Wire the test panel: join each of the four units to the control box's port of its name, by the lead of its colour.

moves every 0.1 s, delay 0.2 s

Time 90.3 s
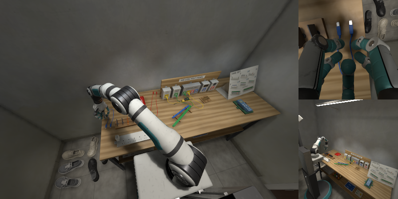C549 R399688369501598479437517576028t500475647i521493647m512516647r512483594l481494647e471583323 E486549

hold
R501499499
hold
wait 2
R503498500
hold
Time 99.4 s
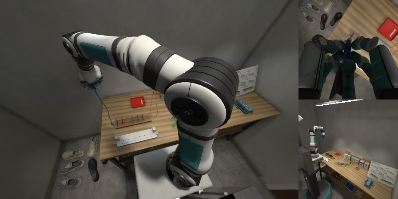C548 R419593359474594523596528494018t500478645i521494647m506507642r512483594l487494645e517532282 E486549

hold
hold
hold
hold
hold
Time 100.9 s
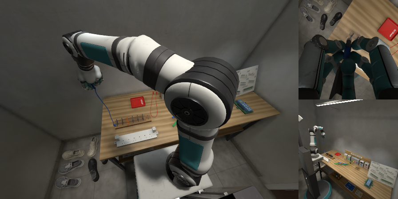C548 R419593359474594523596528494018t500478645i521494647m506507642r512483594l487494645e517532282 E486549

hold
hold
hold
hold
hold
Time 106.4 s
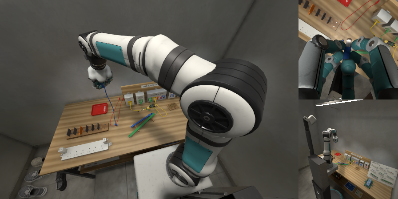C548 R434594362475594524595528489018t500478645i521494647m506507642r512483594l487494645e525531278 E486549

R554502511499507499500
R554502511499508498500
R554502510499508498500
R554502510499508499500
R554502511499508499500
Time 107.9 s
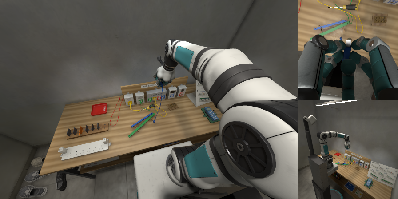C548 R518608376489596525583523449018t500478645i521494647m506507642r512483594l487494645e533530261 E486549

R540537498499506499500
R539537497499506499500
R539538496500505499500
R538538496500504499500
R538538496
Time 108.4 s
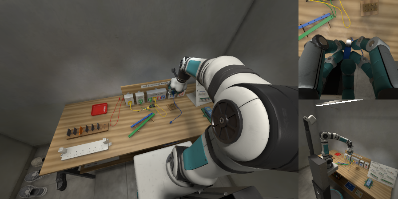C548 R540628376493597523577520439018t500478645i521494647m506506642r512483594l487494645e532530267 E486549

R538538496
R538539496
R537539497
R536540497
R536540497
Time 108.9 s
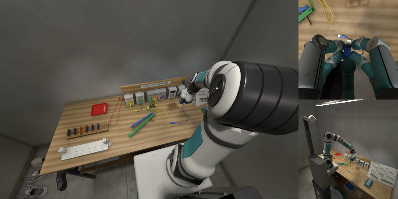C548 R560649373494597523575520436018t500478645i521494647m506506642r512483594l487494645e535530280 E486549

R536540498
R535541500
R533541503
R531542506
R529543511
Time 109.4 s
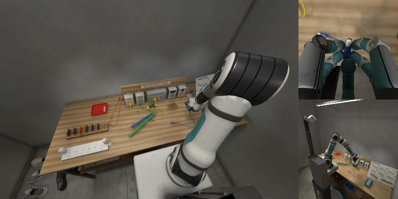C548 R579671372494597523575520437018t500478645i521494647m506506642r512483594l487494645e548536298 E486549

R526543515
R520542519
R515541522
R508537522
R503532521
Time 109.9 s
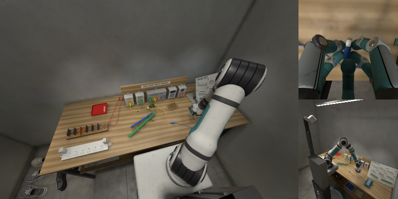C549 R594695379494597523575520436018t500478645i521494647m506506642r512483594l487494645e564551317 E486549

R500526519
R498521517
R497515513
R497511509
R498505505
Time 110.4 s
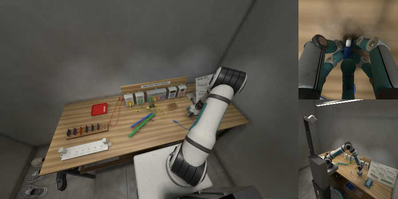C549 R596712390494597523575519436018t500478645i521494647m506506642r512483594l487494645e570565330 E486549

R499501501
Rt500495503
Rt500493504
Rt500496504i498500500m503505500l497499500
Rt500501501m503506500l496499500
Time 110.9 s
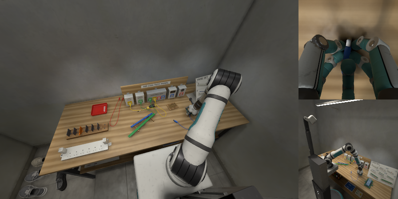C549 R596715393495597523575520436019t500478646i522494647m506506642r512483594l487494645e571568332 E486549

Rt500504499m502507500l494498500
Rt500504498i498500500m502507500l494498501
Rm504506500l494498502
Rm503503501l495498504
Rt500503497i499500499m502500501l500500502
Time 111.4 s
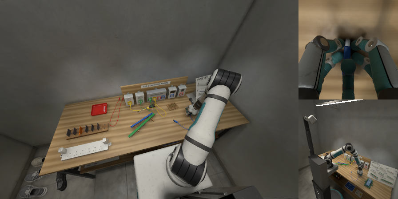C549 R596716393495597523575520436024t500476648i520494647m509513641r512483594l484493644e570569332 E486549

Rt500505496l503502501
Rt500505495i499499498l505502500
Ri499498498l505503500
Rt500502499i498497499
Rt500500502i498496500l500502501
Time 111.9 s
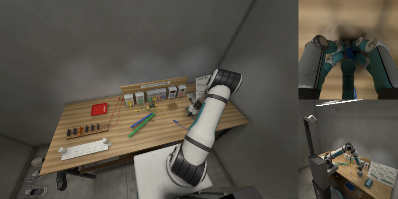C549 R596715393494597523575520436024t500480644i520495646m512515642r512483594l486493645e571568332 E486549

hold
R500499499501500500500
R499497499503501501500
R500495498506502501500
R500494498508502501500t500498502i498502501l496497500
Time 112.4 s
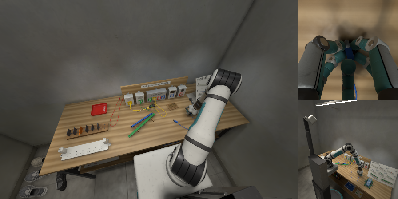C549 R596715393494597524575520437025t500479646i520492646m512515642r512483594l490495645e571568332 E486549

R500495498507501501500t500497502i498504501l496497500
R500496498507501501500i497504501l497498500
R500496499507502501500t500499500i498502500
R499496499506502501500t500500499i500499499m499499501l500501500
R499496499506501501500t500501499i501498499m497497501l500501501
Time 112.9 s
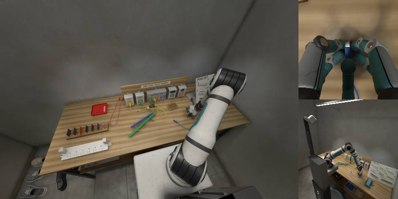C549 R596713393493593535572529437026t500477648i519496648m512515642r512483594l486493645e572566329 E486549

R499497498505501501500m496496501l499502501
Rm497497501
Rm499500502
Rm500501503
hold
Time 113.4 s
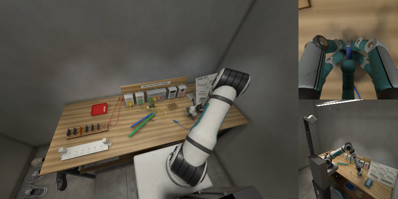C549 R595712393493590544570536438023t500477647i519494647m509512644r512483594l485495646e573565328 E486549

R499497498503501501500m500501501
R499495498506501501500
R498494499509502501500
R497495499510502501500
R495498498512503502500
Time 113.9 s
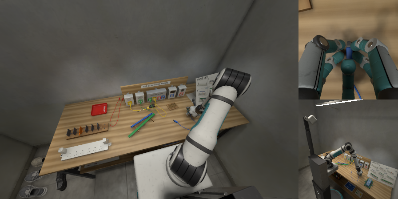C549 R595711393493588547569539439024t500477647i519494647m509513646r512483594l484495646e573565327 E486549

R493499499514503502500
R491501499516503502500
R490502499517504503500
R494502499513503502500
hold
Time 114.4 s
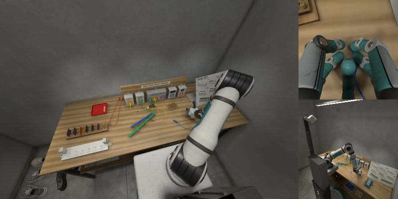C549 R592710394493574567565554447024t500477647i519494647m509513646r512483594l484495646e577567327 E486549

R499499499
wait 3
R499499499
R498500499
hold
R499499499
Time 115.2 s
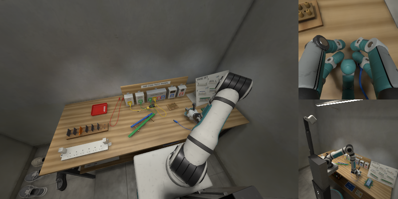C549 R591711394494566575563561452024t500477647i519494647m509513646r512483594l484495646e579571328 E486549

hold
hold
R504499497501496500500
R509499495501491500500
R509501495500490500500
R506502496500492500500
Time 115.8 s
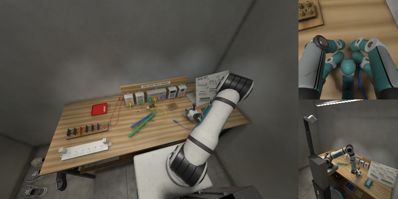C549 R591711393491565575565561455024t500477647i519494647m509513646r512483594l484495646e580571327 E486549

R502502497
Rm500502502
Rm500504502
Rm499506503
R500500500m499508503
R502500501m498510503
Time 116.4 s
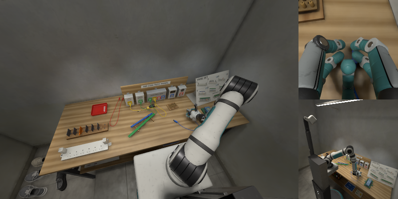C549 R593711392484565574569561461023t500477647i519494647m510511646r512483594l484495646e584573325 E486549

R505500501m498511503
R507501501m500513503
R507501501m501514504
R507501501m503515504
R506501501m503515505
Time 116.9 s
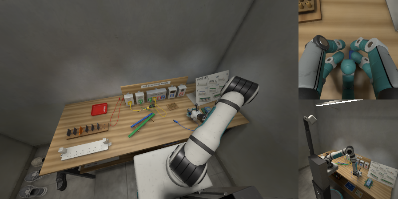C548 R596711393484565574569561461023t500477647i519494647m508512646r512483594l484495646e585573325 E486549

R506500501m502503501
R506499501m500492498
Rm499489497
R501499499m498490497
hold
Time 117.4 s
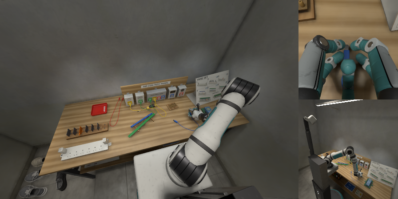C549 R599712394484565574569561461029t500477647i519494647m511521649r512483594l484495646e586574324 E486549

hold
Ri496501500m501500499
hold
Rm501501500
hold
hold
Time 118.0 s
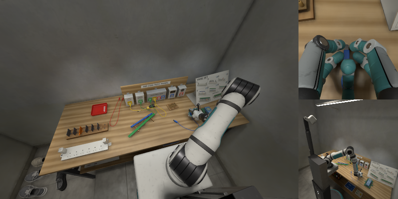C549 R599712393484565574569561461025t500477647i516495647m511514646r512483594l484495646e586574324 E486549

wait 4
R500499493
R501499487
R498501487
R494504490
R493506494500501500500
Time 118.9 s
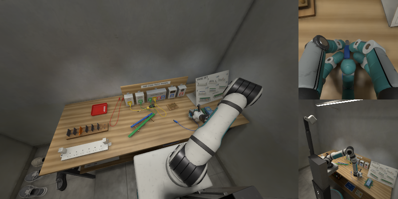C549 R599712390484565574569561461025t500477647i515495647m511515647r512483594l484495646e587574323 E486549

R496507497
R498504499
hold
hold
R499500499
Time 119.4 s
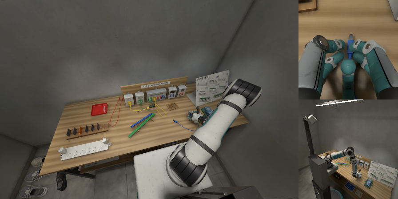C549 R597715388485565574568561460025t500477647i515495647m511514647r512483594l484495646e588576323 E486549

R499501499
Ri500500499m500501500
Rm499502500
Rm499503500l500500501
Ri499501499
Ri498501500m498504501l499501502
Ri498502500m497505502
R498498499497500499500i497502500l498502501
R498497499495500499500i498501500m497506502l497502500
R498499499494500499500i500499500m500500499l499500499
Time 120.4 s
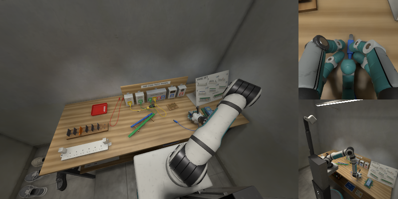C548 R598715388485565574568561460025t500477647i515495647m511514647r512483594l485495647e588576324 E486549

R498501499495500499500i502498500m500498499
R499502499497500499500m501497498
R499501500i501499499m500499499l500499500
Ri499500499
R500499499i497502499m500501501l499500501
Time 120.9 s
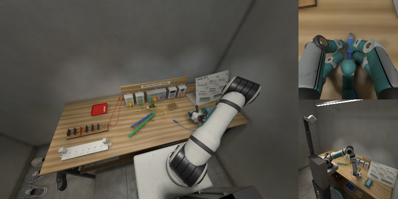C548 R597715388486571569569557456025t500477647i517494647m511513646r512483594l485495646e585573324 E486549

R500499499i495503499m500501501l498501502
Ri494504499
R499500501499500500500i493505498l498502501
Ri493505497
Ri494505497l498502500
Ri496505496l498501499
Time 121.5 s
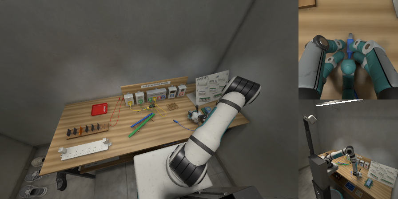C548 R597715389486571568569556455025t500477647i515495647m511514646r512483594l485495647e585572324 E486549

Ri497504496l499500498
Ri499503497l500499498
R500502499i500502498l501499499
R502501500i500501500l501499501
R503501500i500499501
R504500500i499498502m500502501
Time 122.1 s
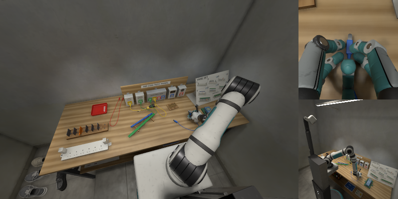C549 R597715389486572568569556455025t500477647i515496645m511514646r512483594l484495645e585573324 E486549

R505500500i500497502m501504502l500501501
R505500501i500499501m501506503l500503502
R504500500m502508503
Rm502509503l499505501
Rm502510504l498506500
